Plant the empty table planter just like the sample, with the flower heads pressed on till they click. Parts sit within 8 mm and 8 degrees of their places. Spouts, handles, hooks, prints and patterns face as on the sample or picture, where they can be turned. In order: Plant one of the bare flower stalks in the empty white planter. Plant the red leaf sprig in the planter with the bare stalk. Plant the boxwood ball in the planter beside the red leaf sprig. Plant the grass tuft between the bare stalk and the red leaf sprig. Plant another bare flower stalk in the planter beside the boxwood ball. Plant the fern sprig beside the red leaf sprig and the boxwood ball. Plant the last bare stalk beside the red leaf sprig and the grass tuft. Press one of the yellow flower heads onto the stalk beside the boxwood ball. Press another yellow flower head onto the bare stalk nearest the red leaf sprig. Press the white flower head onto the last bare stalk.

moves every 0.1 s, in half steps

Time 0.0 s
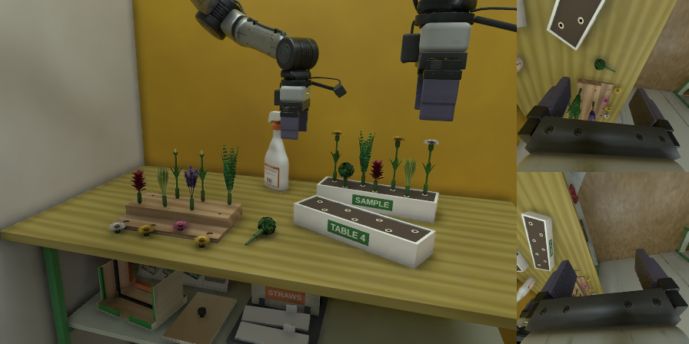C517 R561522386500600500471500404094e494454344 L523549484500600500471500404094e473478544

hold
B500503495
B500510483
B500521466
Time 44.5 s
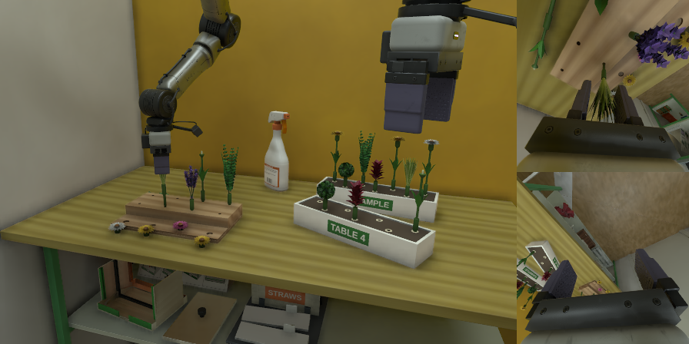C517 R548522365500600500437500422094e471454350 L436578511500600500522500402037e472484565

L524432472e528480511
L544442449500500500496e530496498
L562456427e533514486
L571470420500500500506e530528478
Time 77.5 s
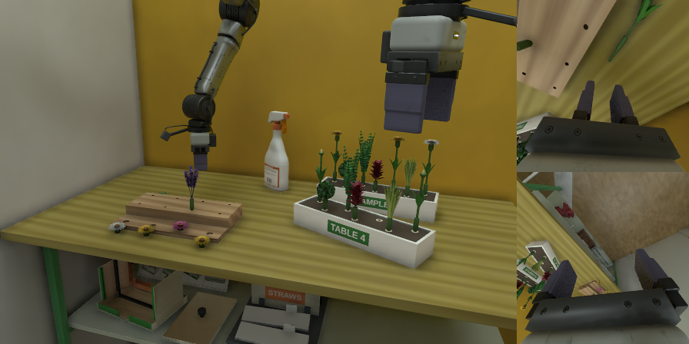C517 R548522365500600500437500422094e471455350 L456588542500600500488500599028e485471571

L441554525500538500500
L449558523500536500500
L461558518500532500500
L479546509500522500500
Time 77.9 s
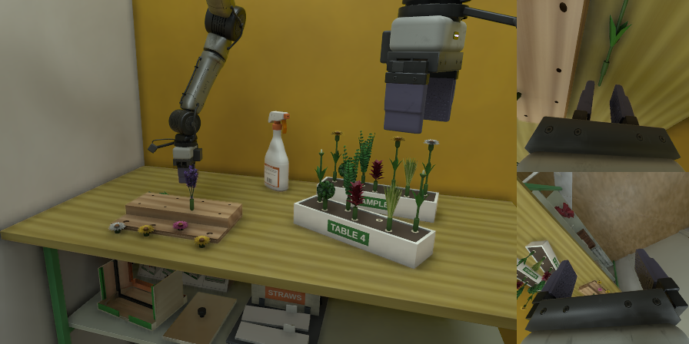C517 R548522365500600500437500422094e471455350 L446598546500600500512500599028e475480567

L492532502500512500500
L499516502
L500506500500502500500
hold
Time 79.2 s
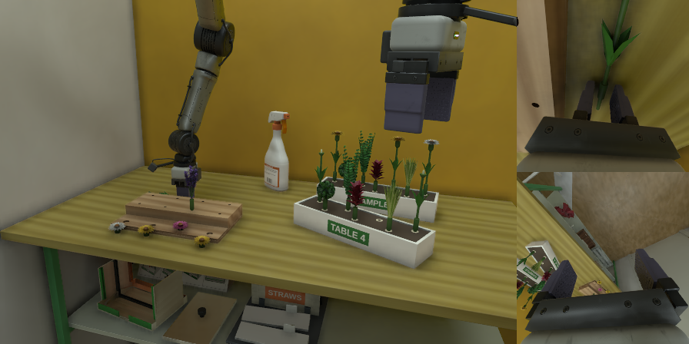C517 R548522365500600500437500422094e471455350 L444614547500600500520500598028e468491560

L500506500500500500497
hold
L500500500500500500497
hold
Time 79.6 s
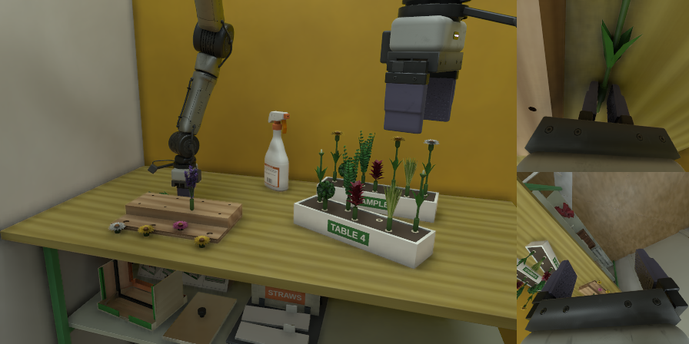C517 R548522365500600500437500422094e471455350 L444616547500600500520500598018e468492559

L500500500500500500497
hold
L500500500500500500497
hold
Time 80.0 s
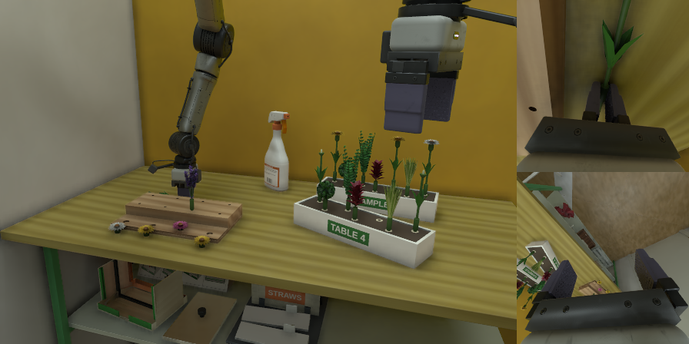C517 R548522365500600500437500422094e471455350 L444616547499600500520500598012e468492559

L500500500500500500497
hold
hold
hold
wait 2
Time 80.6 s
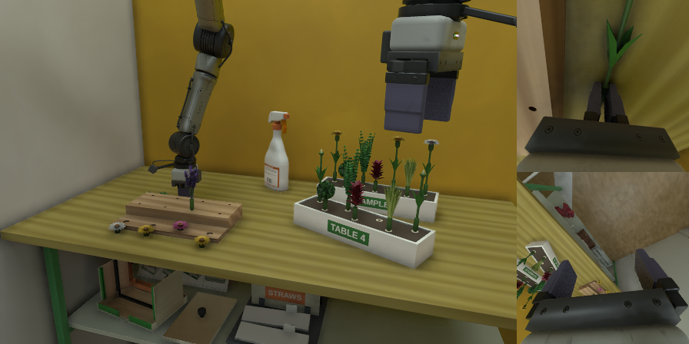C517 R548522365500600500437500422094e471455350 L444616547500600500520500598010e468492559

L505476498500492500500
L515452497500482500497
L538442498501470498500
L558450490500464500500
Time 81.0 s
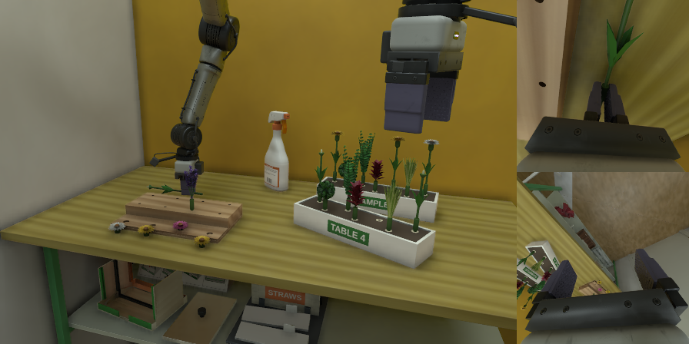C517 R548522365500600500437500422094e471455350 L448608547500600500508500600010e472486564

L572462484500460500500
L582474483500460500500
L585484482500460500500
L585490482500462500500
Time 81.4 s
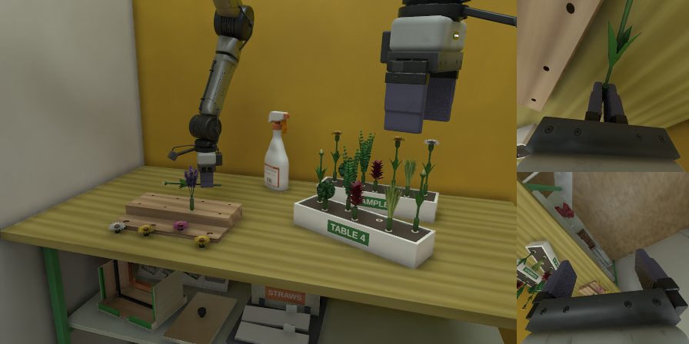C517 R548522365500600500437500422094e470455350 L464601543500600500479500598008e483479566

L585492478500462500500
L581494471500460500500
L576494461498460499500
L571494452500460500500
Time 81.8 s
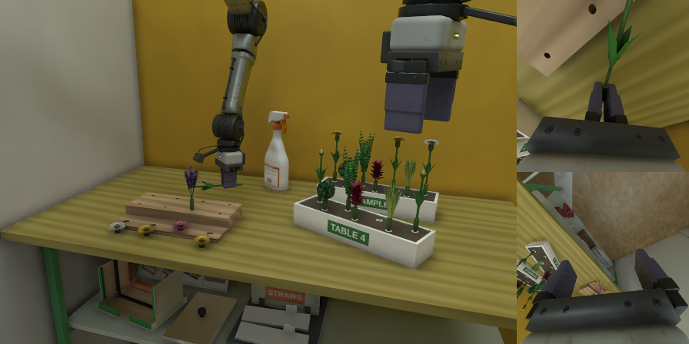C517 R548522365500600500437500422094e470455350 L479600538500600500455500590008e493478565

L563494443500462500500
L555494432500462500500
L539494423500460500500
L530494419500460500500
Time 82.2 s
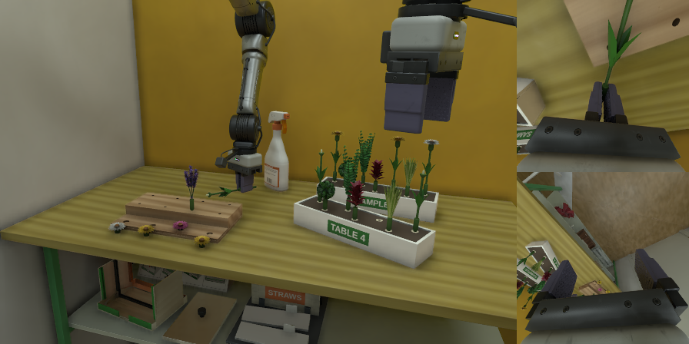C517 R548522365500600500437500422094e470455350 L492599524500600500430500571008e498480561

L522494417500460500500
L518498416500460500500
L514506415500460500500
L512516415500462500500
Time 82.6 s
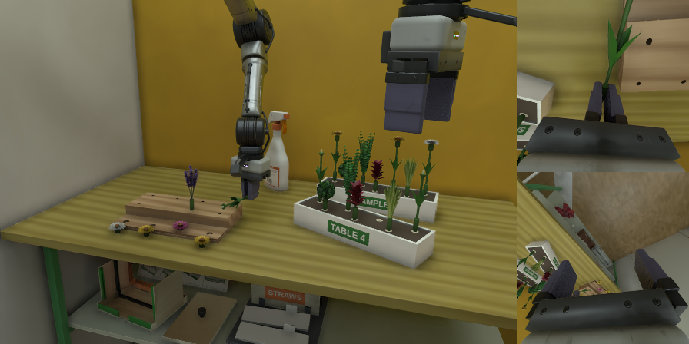C517 R548522365500600500437500422094e471455350 L496598506500600500412500548008e496488557

L512530423500462500500
L511546433500462500500
L508560452500462500500
L502564471500466500500
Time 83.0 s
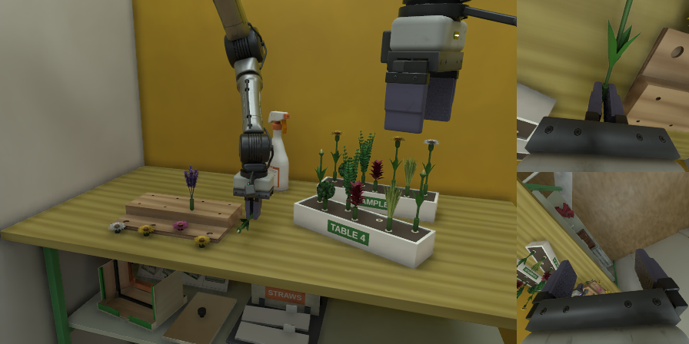C517 R548522365500600500437500422094e471455350 L498607492499600500402499522008e489500547

L501550489501478498500
L499534497501490498500
L502516501498496499500
hold
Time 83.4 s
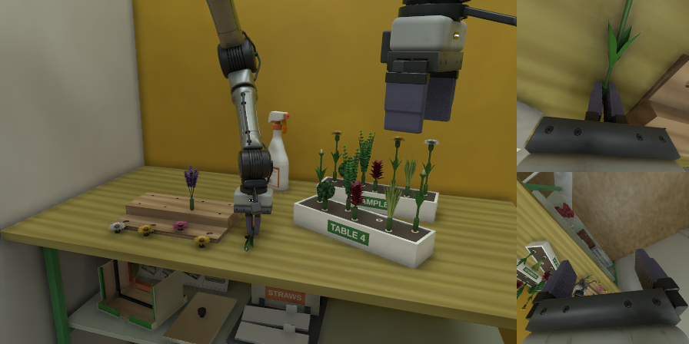C517 R548522365500600500437500422094e471455350 L498615491500600500401500511008e486506541

L501500503500500500500
hold
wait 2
L500500500500500500518
hold
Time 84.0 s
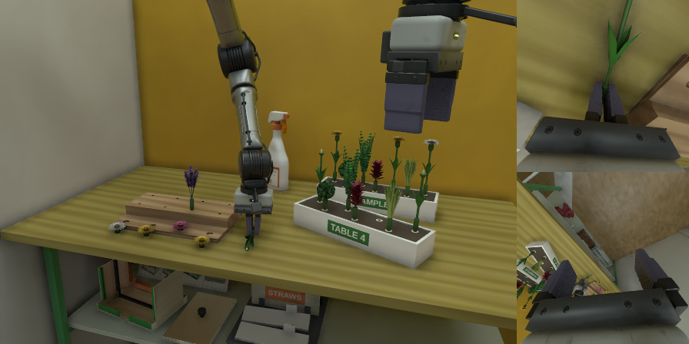C517 R548522365500600500437500422094e471455350 L499615491500600500401500511008e486506541

hold
hold
hold
hold
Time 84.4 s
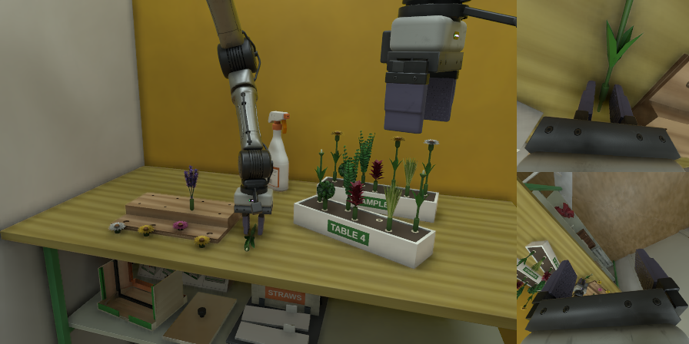C517 R548522365500600500437500422094e470455350 L499615491500600500401500511026e486506541

hold
hold
L501482498510500499500
L500464496519500499500
L499452486529500497500
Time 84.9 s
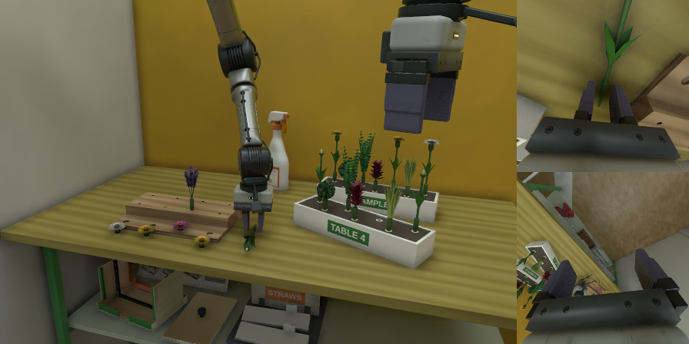C517 R548522365500600500437500422094e471455350 L498612490500600506401500511026e486505542

L497450476534500496500
L497452464539500496500
L497454460541500495508
L494460456541500495500
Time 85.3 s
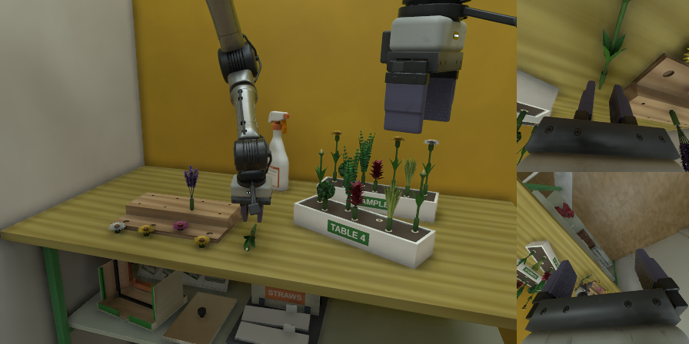C517 R548522365500600500437500422094e470455350 L498603485503596529401500511026e487510535

L493466453541500495500
L494478449540500497500
L495488445540500497500
L494502444540500497500
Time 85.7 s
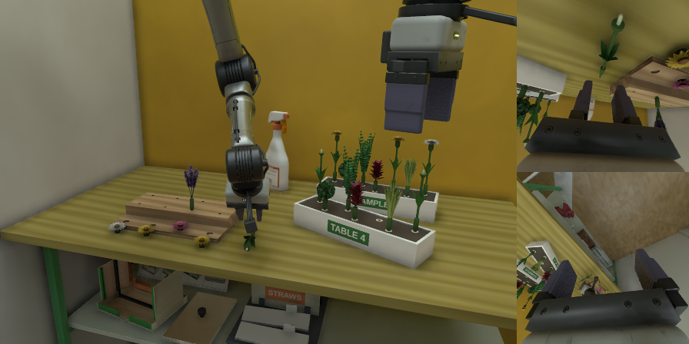C517 R548522365500600500437500422094e471455350 L497597474506581558401500511034e486518518

L493514446540500494500
L495524454537500495500
L496530466533500497500
L499528481524500497500
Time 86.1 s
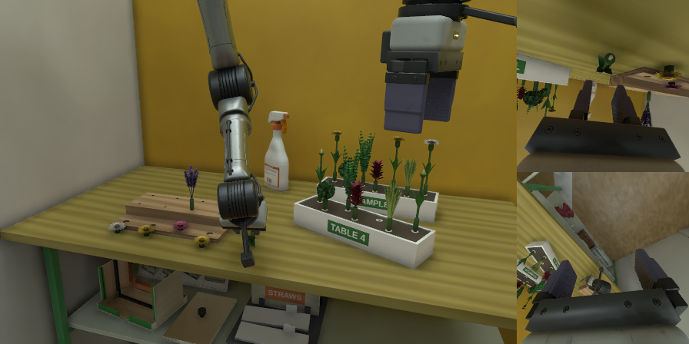C517 R548522365500600500437500422094e471455350 L496601464508563577401500510034e484523494

L499522493514500499500
L499512502
hold
hold
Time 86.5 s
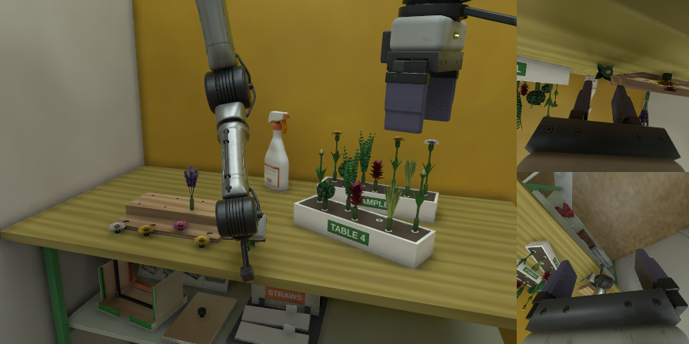C517 R548522365500600500437500422094e471455350 L495604463508557581401500510034e483523487

hold
hold
L499518502
L498534504500500500466
